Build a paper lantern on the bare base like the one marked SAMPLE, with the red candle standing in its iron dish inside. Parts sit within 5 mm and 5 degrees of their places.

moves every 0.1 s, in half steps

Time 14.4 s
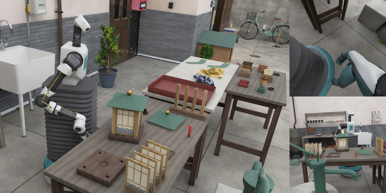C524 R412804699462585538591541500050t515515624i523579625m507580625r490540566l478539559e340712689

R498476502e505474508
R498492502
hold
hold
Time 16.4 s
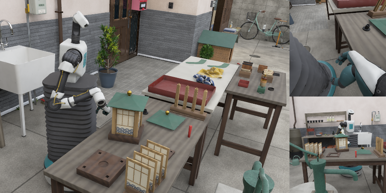C524 R441744721458585532581520555050t515514624i523579625m507580625r490540566l478539560e365717684

R568384537507474467500
R570384535505472465500
R573382531502472464500
R575382527502470462500
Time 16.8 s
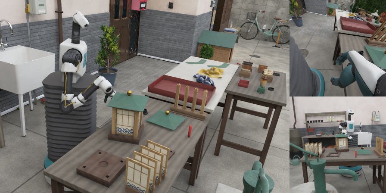C524 R456720728473592528571499570050t515514624i523579625m507580625r490540566l478539560e387721688

R577384523502470460500
R578388520500472458500
R584394518500472458500
R592400517498472460500
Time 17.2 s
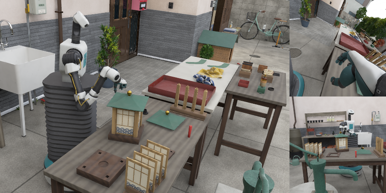C524 R473698732496597525552481583050t515514624i523579625m506580625r490540566l478539560e414717693

R602412514498474462500
R612428515498474464500
R622458516497474466500
R624488518493472469500
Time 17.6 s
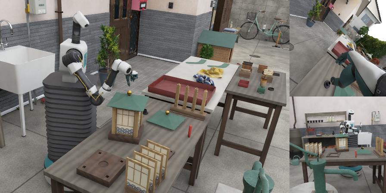C524 R497684734515596525529472591050t515514624i523579625m506580625r490540566l478539560e437706704

R621526520487468471500
R609560521481462474500
R586590520476458476500
R564610518472452479500
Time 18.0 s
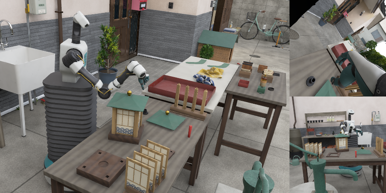C524 R520694738527594520499480598050t515514624i523579625m506580625r490540566l478539560e447697715

R540622514472452483500
R523628512476456484500
R511618509483466490500
R503604506489474493500
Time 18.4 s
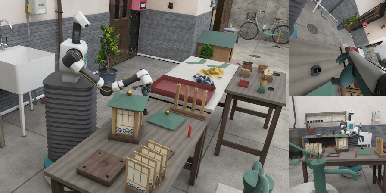C524 R527719740531594514468497595050t515514624i523579625m506580625r490540566l478539560e449696722

R498582504493484495500
R498566502
R498548502498498498500
R496534500
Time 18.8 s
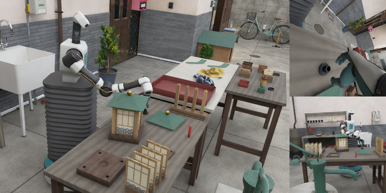C524 R527734741532594513461500592050t515514624i523579625m506580625r490540566l478539560e447697723

R498514502500500500500
hold
R498496502
hold
hold
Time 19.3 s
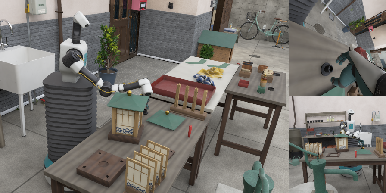C524 R527737741532594514461500592050t515514624i523579625m506580625r490540566l478539560e447697723

hold
hold
hold
R498494502
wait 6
R494512503t500505500i500496500m500496500
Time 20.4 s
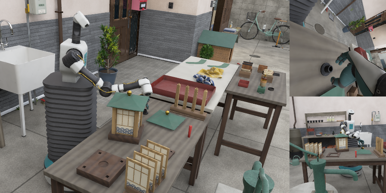C524 R527736741532594514461500592050t515514624i523579625m506580625r490540566l478539560e447697723

R492528503
R492536503t500505500i500496500m500496500
R494534503t500504500i500496500m500496500
R496526502500498500500t500503500i500496500m500496500
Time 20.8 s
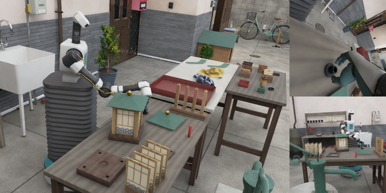C524 R526743741532594514461500592040t515520624i523574625m506575625r490540566l478539560e446699723

R498516500t500503500i500496500m500496500
R498504500t500503500i500496500m500496500
Rt500503500i500496500m500496500
Rt500503500i500497500m500496500
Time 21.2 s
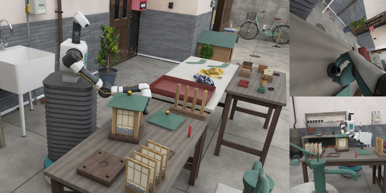C524 R526746741531594514460500592031t515523624i523569625m506570625r490540566l478539560e446699722

Rt500503500i500496500m500496500
Rt500503500m500496500
Rt500503500i500496500m500496500
Rt500498500i500496500m500496500
Rm500501500
